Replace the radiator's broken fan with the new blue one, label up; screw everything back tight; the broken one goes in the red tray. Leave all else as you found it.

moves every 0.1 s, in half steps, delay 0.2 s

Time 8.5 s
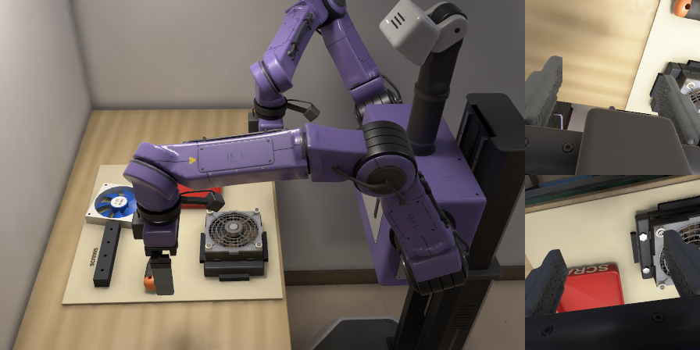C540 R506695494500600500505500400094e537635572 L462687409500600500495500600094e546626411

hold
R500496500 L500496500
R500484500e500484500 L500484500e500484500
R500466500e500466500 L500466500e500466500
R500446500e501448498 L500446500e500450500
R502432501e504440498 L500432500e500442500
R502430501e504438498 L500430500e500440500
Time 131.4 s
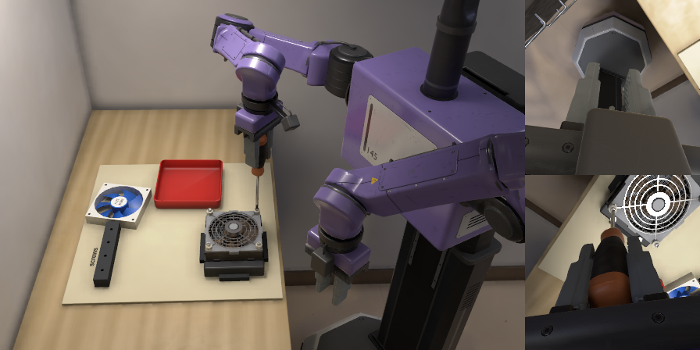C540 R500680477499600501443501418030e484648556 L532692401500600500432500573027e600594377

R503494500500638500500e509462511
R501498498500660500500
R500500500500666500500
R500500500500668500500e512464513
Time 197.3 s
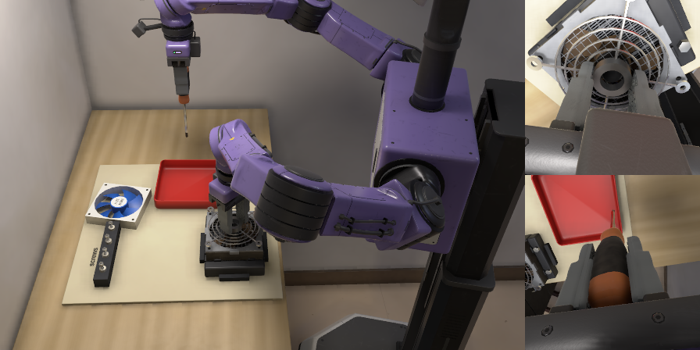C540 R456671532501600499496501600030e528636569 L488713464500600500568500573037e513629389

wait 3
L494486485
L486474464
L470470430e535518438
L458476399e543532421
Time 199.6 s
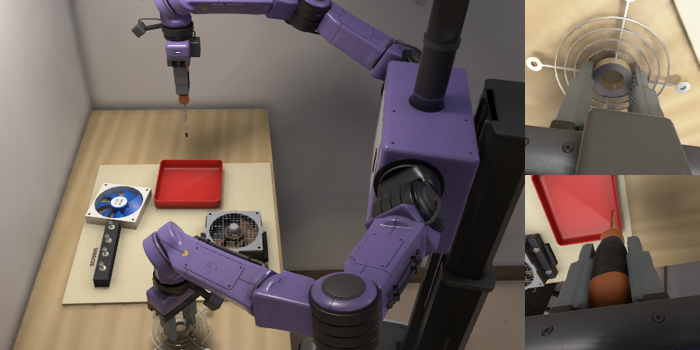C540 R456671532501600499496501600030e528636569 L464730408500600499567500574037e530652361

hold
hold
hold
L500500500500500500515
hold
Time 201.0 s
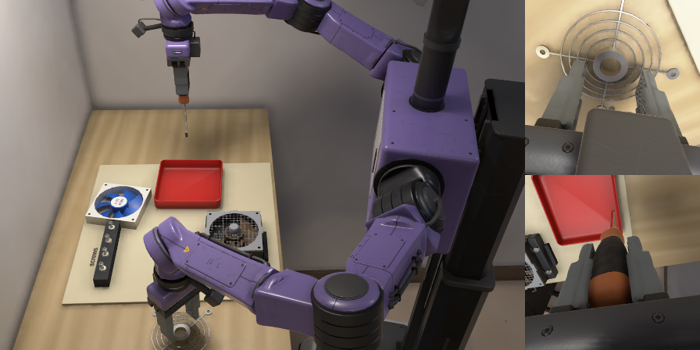C540 R456671532501600499496501600030e528636569 L465724409500600500567500574052e530652360

L527396564
L539430593
L548460614501500498497
L553484626501500498494e464444546
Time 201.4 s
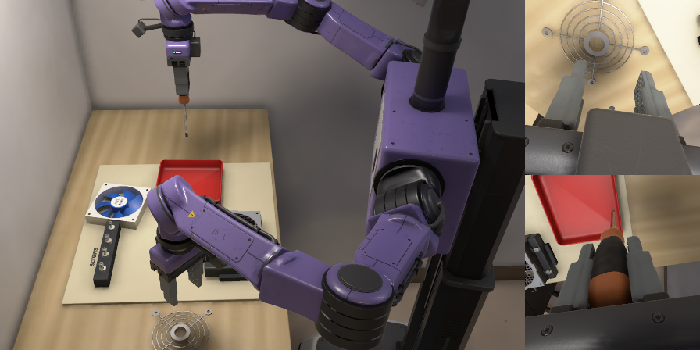C540 R456671532501600499496501600030e528636569 L467707415499600500567501574049e532647361

L556494632e459442554
L558500633500500500497e454444563
L558500633e452444572
L558502630501500498497e453446578
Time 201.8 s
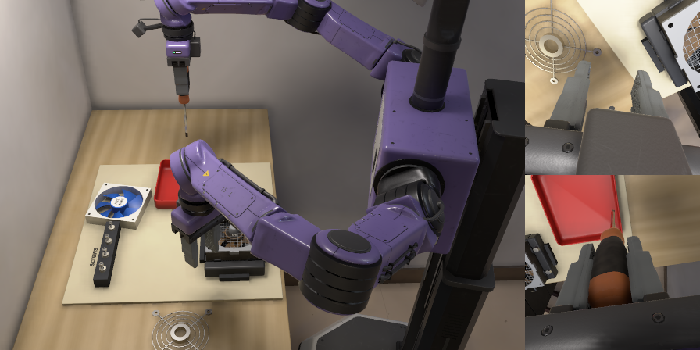C540 R456671532501600499496501600030e528636569 L475703434500600500567501574040e527638367

L555502627e456448583
L549502612e463456578
L539500590e470468566
L528500563e480482546
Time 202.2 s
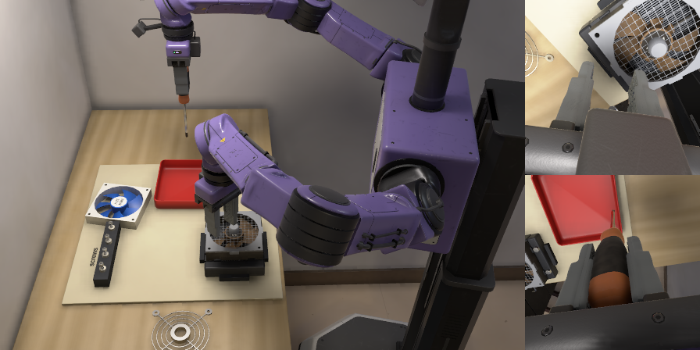C540 R456671532501600499496501600030e528636569 L483703453500600499567501574037e520629379

L514500536
hold
hold
hold
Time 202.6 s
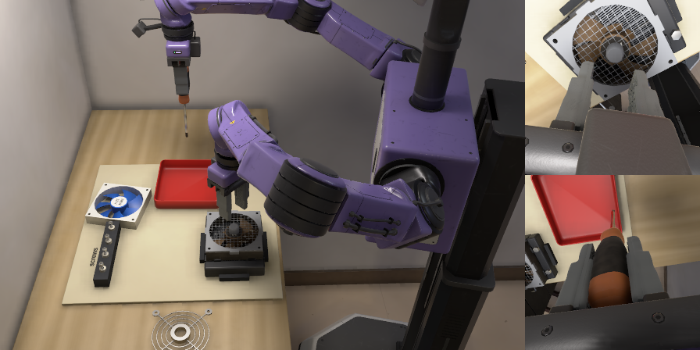C540 R456671532501600499496501600030e528636569 L488703463500600499567500574037e516625388

hold
L502518501
L502538501
L502560501
L500566500
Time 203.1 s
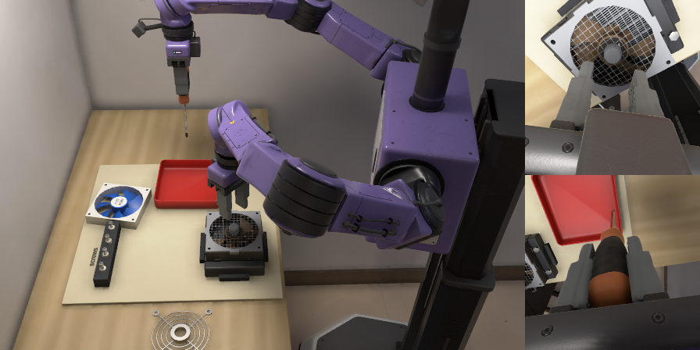C540 R456671532501600499496501600030e528636569 L488703464500600500567500574037e516625388

L500562500e479522506
L500550500e482522503
L501534498
L501518498
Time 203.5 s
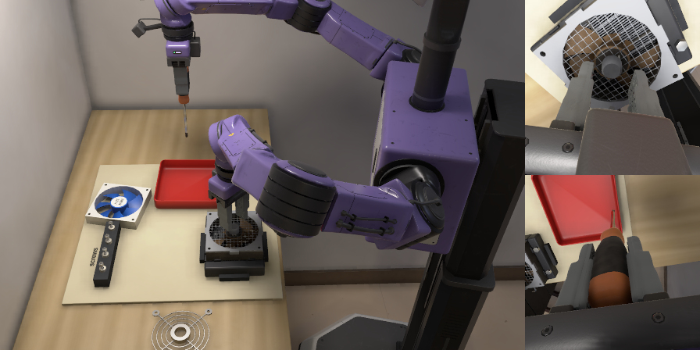C540 R456671532501600499496501600030e528636569 L488713464500600500567500574037e513627390

hold
L500502500502498501477
hold
hold
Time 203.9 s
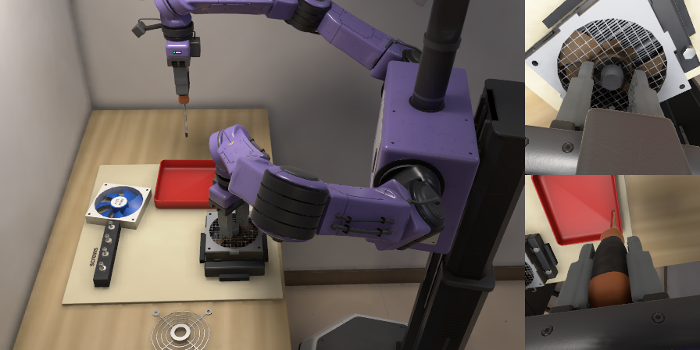C540 R456671532501600499496501600030e528636569 L488717464500600500567500574037e511630390

L500500500500500500500
L500498500
L500492500500500500493
L500484500
L500478500
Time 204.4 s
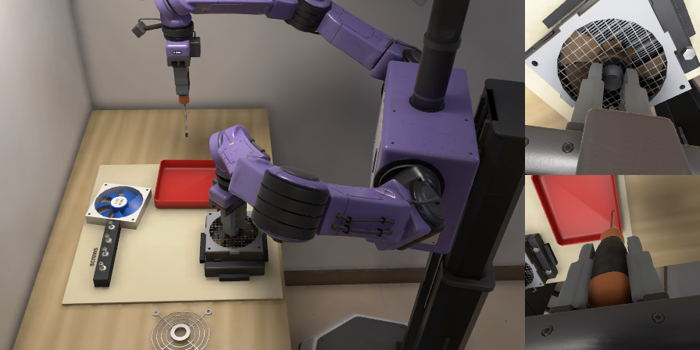C540 R456671532501600499496501600030e528636569 L488717464500600500567500575021e511630390

L500476500
hold
hold
L500496500
